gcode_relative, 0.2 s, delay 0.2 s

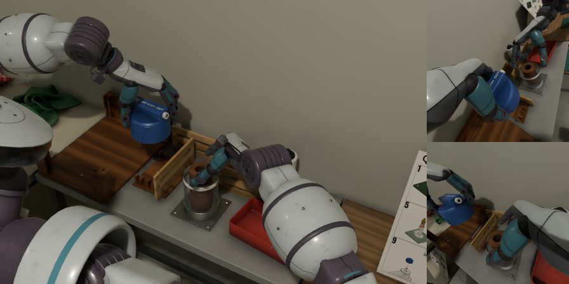R 557 -226 154, -6 71 -71, 100 8 0, 64, tips 22 1 154, 22 118 155, 9 54 93. L 597 -59 230, 0 0 -100, -66 75 0, 93, tips 20 -3 153, 29 -119 155, 6 -115 155. Camera -311 -594 983, 73 29 -62, 37 -93 0

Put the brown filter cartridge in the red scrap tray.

T1 G91 G1 X0.3 Y-0.1 Z-1.1 A0.0 B0.0 C0.0 S53.3
T1 M100 (thumb) 0.7 -4.9 0.0
T1 M100 (index) 0.7 0.2 -0.1
T2 G91 G1 X0.0 Y0.0 Z0.0 A0.0 B0.0 C0.0 S78.1
